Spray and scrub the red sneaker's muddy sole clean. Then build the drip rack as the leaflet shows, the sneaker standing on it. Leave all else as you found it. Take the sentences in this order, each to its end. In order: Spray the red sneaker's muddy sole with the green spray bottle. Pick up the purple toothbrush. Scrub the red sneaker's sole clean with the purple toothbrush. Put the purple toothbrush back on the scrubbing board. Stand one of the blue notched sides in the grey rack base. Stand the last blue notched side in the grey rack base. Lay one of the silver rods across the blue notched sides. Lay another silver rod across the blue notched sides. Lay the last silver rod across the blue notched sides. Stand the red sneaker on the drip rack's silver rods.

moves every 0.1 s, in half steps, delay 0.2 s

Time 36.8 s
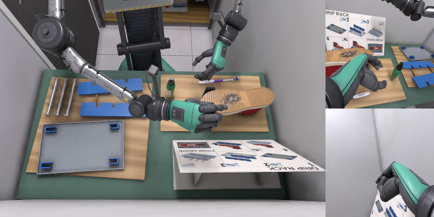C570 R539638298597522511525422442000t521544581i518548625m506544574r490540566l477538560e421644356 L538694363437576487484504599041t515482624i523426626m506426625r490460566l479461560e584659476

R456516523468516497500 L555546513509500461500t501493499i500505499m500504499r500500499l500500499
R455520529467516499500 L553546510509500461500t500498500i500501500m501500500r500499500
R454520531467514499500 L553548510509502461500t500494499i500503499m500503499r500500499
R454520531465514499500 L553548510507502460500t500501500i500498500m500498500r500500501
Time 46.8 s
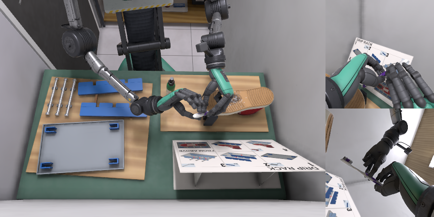C570 R530666306571479433543438565010t515532625i521556626m504559625r488558622l472561610e425676378 L538670310460563434427521565005t515468625i523447626m507448625r490457556l478458551e559686431

Rm500494500r500494500l500494500
Rt500503499i500497499m500499500r500495500l500494500
Rt500513497i500492498m500500499r500495500l500494499
Rt501521494i500488497m500499498r500498499 Lt501479493i498510496m498509495
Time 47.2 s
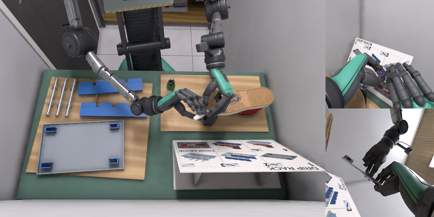C570 R530666306571479433543438565009t515531625i521555626m504553626r488552622l472554610e425676378 L538670310460563434427521565005t515468625i523447626m507448625r490457556l478458551e559686431

Rt502526491i499486495m501495497r500496498 Lt500492498i499504499m499503499
Rt502524491i499486494r501495497 Lt500501500i500499500m500499500
Rt502524491i498485494l500499500 Lt500501500m501499500
Lt500502500i500498500m501498500
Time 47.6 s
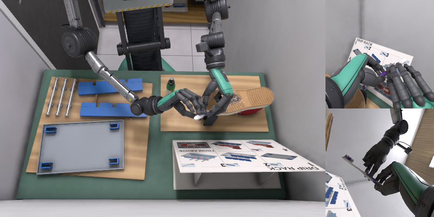C570 R530666306571479433543438565005t516533625i522554626m505554625r487551622l472550609e425676378 L538670310460563434427521565009t515470626i523445626m506447626r490457556l478458551e559686431

Lt500502500i500498500m501498500
Lt500504499i500494499m500494499r500500501l500500501
Lt500507499i500487500m500486499r500502504l500502504
Lt500508499i500486499m499481499r500501503l501503504
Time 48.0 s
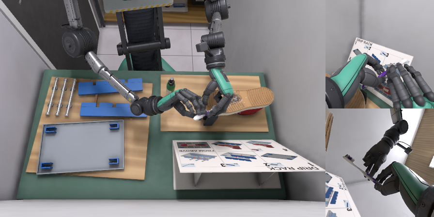C570 R530666306571479433543438565005t516533625i521554626m505554625r487551622l472549609e425676378 L538670310460563434427521565013t515472625i523443626m507444625r490457556l478458551e559686431

Lt500504500i500490500m499488501r500502506l501501503
Ri499483493r501497499 Lt500501500m499496501r500501505l501502503
Lt500499500i500499500r500500504
Lr500499503l501501503
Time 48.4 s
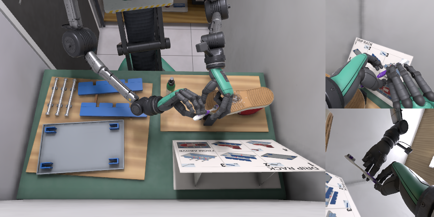C570 R530666306571479433543438565005t516533625i521555627m505553625r488550622l472549609e425676378 L538670310460563434427521565034t515478625i523429626m506428625r490460562l478460555e559686431

Lr500500502
Lr500500502
Ll500500501
Lr500500501l500500501
Lt500502500i500498500m500498500
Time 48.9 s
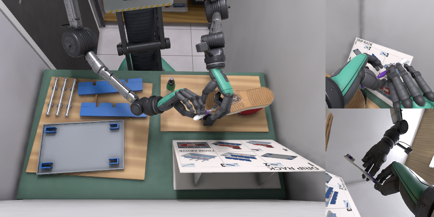C570 R530666306571479433543437565005t516533625i521555627m505554625r488551622l472549609e425676378 L538670310460563434427521565033t515477625i523429625m506429625r490459566l479462559e559686431

L503494505t500507500i500493500m500493500l500499501
L507488512t500513500i500487500m500487500
R496498501496500501500t500523491m500497499r500496498 L517482523501502498500t500517500i500484500m500484500
R491496502491500502500 L527478532503504497500t500518500i500482500m500482500
R485492502484498504500 L535476539506506493500t500518500i500482500m500482500e545480525
R478488504478494506500 L543480541507506489500t500516499i500487500m500484500e554474529
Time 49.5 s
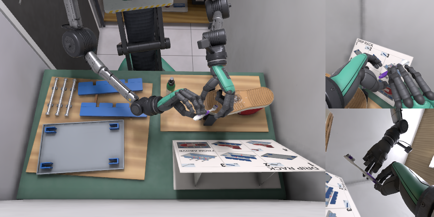C570 R530666306571478433543439566005t516533625i521555627m505554625r488551622l472549609e424676378 L540667314460564434428522565062t515491625i524415626m506415626r490459566l478461559e562685434

R470484504471492509500 L547486540508508486500
R465482505466492510500 L550492538511512482500i500496499
R462480504464492509500 L550494538511512482500i500497499
R461480506464492509500 L550494538511512482500
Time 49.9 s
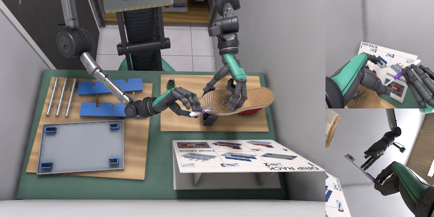C570 R525663307575471441543454577005t516534625i521555627m505554625r487551622l472549609e419673374 L549664322462570440433524570096t515509624i524399626m506397626r490459566l478461560e573679440

R463480507464492509500 L550494538511512482500
R463478507464492511500 L552494539512512480500
R463478507464492511500 L552494539512512480500
R464478505464492511500 L550494538513512483500
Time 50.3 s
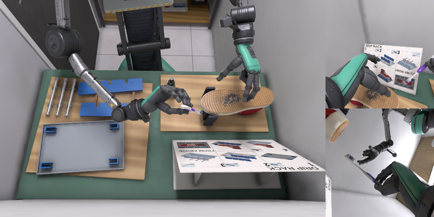C570 R516658310581462455541482590005t516534625i521555627m505554625r487551622l472549609e412668370 L561663331469581450445527579096t515510624i524396625m506396626r490459566l478461560e583670448

R464480505464492509500 L548496538513510483500
R465480505464492509500 L548496536511510482500
R476486512466492511500 L545500533511510482500
R489494518466492511500 L541506526509510484500
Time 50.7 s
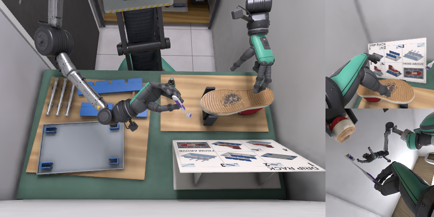C570 R510654311585458469537505593005t516534625i521555627m505554625r487551622l472549609e406662367 L570663339475588459453527584096t515510624i524396625m506396626r490459566l478461560e589663456

R509506527464492511500 L535516516508508486500
R527518536463494513500 L529522506508506486500
R542528543465494513500t500523492i498482493r501495498 L523528498506506485500
R548532546465494513500 L520532495506506487500
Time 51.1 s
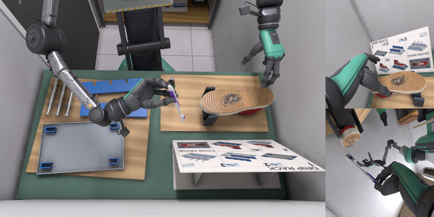C570 R509654316590459485530532590005t516534625i521555627m505554625r487551622l472549609e404659365 L579665343483592466462526589096t515510624i524396625m506396626r490459566l478461560e590660460

R551532549465494513500e508490492 L518534495506504487500
R551532549465496513500i503480492r501498499 L518530495504504486500
R551532549465496513500 L518532495503504488500
R553534550465494515500 L518532495505504489500
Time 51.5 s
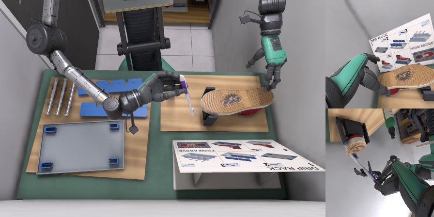C570 R519661326594466498522557579005t515534625i516555627m504553625r488548621l472549609e406657364 L583672342491595470468526591096t515510624i524396625m506396626r490459566l478461560e591658460

R553534550463494515500t499524491i494486493 L519532493506504487500
R551534549465494513500 L521530493504504486500
R551532549465494513500 L518532495504504486500
R551532549465496513500 L518534495506506487500
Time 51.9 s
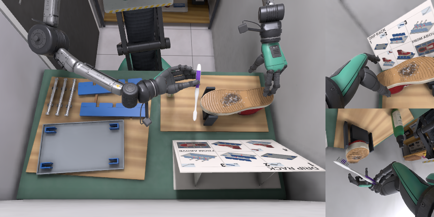C570 R531669337597476509513577562006t515532625i525551626m505554625r488552623l472549609e410656362 L588679341499596473474525593096t515510624i524396625m506396626r490459566l478461560e592657459

R552530552465496513500t501524491i496484493 L519532493506506487500
R551532549465496513500 L518532495505504489500
R548528544467496514500 L516528494503504490500
R539524540472496511500 L516524496503504490500
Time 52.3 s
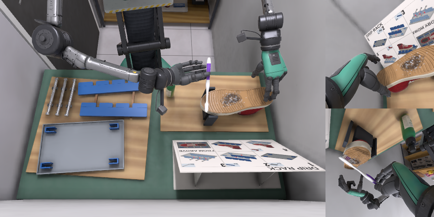C570 R543677349598490518502592538006t515533625i521554626m504554625r488550622l472549609e416652360 L592686340508597477480524595096t515510624i524396625m506396626r490459566l478461560e593656458

R527518530481496509500 L511516497502502492500e504494495
R518512519488498507500 L505512497502502494500
R509504506
R503502503 L500502500
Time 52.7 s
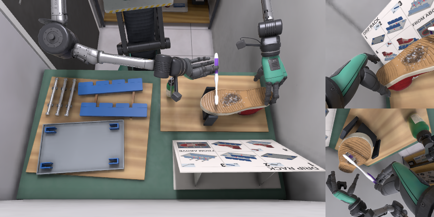C570 R549682356598500521495597523005t515533625i521554626m504554625r488549621l472549609e422649358 L595691339513597478483523596096t515510624i524396625m506396626r490459566l478461560e593655457

R500500500500500500500t502523492m500496498r500499499
hold
Lt500496501i500504501m500501500
R499498498498496499500 L494494500502502501500t500490501i500510501m500507500
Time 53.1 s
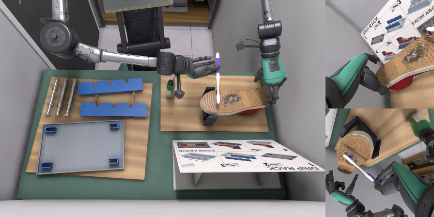C570 R550682356598500521495597522005t515533625i521554626m504554625r488549621l472549609e422648358 L595691339513597479484523596096t515510624i524396625m506396626r490459566l478461560e593655457

R495496495496492499500 L486486498502508501500t500487501i500514501m500511500
R494496492492486498500 L472472495502516499500t500489500i500511500m500511500
R491496489490478497500 L461462491504522499500t500491499i500509499m500511499
R487494486486472496500 L449450490507528498500t500490500i500510500m500511500
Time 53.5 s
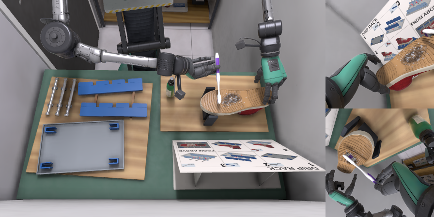C570 R549682355597500525494598520005t515534625i521554626m504554625r488549621l472549609e422649358 L593689339512597479487522597078t515499625i524408626m506404626r490459566l478461560e594653456

R488492484485468496500i499481492r500499500 L441444488509534498500t500488500i500511500m500512500
R488492482485468496500 L437440487508536500500t500488500i500512500m500512500
R488490482485466496500 L437440487508536500500t500490500i500510500m500512500
R486490484484466498500 L437442489508536500500t500493500i500506500m500505500
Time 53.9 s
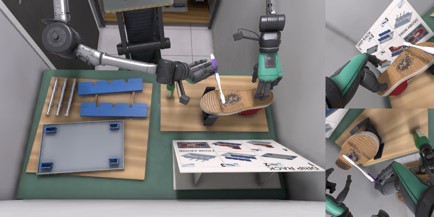C570 R547680353590501544494599509005t515534625i520554626m504554625r488550621l472549609e425649358 L582679337510598482509517598053t515487625i524420626m506418626r490459566l478461560e598647450

R488490484484466498500 L437442489508536500500t500498500i500503500m500505500
R488490484485466496500 L435450495508536500500t500501500m500501500
R488490484485466496500 L435460503506536500500t500496499i500504499m500504499r500500499l501500499
R490490485483466495500 L433476517504534501500t500498500i500501500m500501500r500501500l501500500
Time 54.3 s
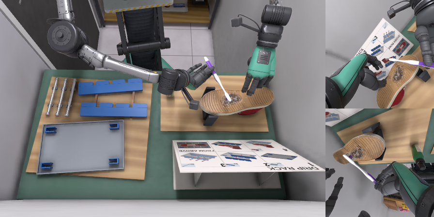C570 R543679351576506565495600497005t515533625i520554626m504554625r488549621l472549609e431646358 L569667335506599486534511593037t515479625i524428626m506427625r490459566l478461560e597648439

R491490487485466496500 L434490528501532502500t500496500i500502500m500502500
R492492490486470496500 L439502535499528502500t500501500i500498500m500500501
R494492492486474496500 L447506535499524502500t500501500i500499500
R495494495490480497500 L461506529499518502500t500501500m500499500
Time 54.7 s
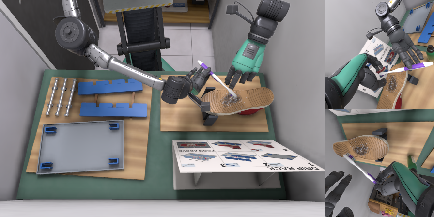C570 R540677348558511580501599486005t515533625i520554626m504554625r488549621l472549609e439641358 L555663339503599487555509583032t515477624i524430625m506429625r490460566l479461559e596649437

R495496496494488498500 L474504518499512502500
R499498498m500495498r500500501 L487502509499506502500
R499500498498498499500
hold
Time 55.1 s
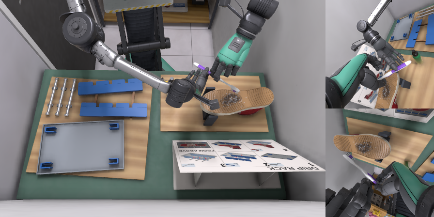C570 R539676347548515586505598480005t515533625i520554626m504554625r488549621l472549609e443639358 L547664344501599486565510576034t515478624i524429625m506428625r490460566l479461559e596649438

L500500500
R499498502r500499499 Lt500497500i500502500m500502500
L498504499499500498500t500495500i500505500m500505500
L498510501t500495500m500505500
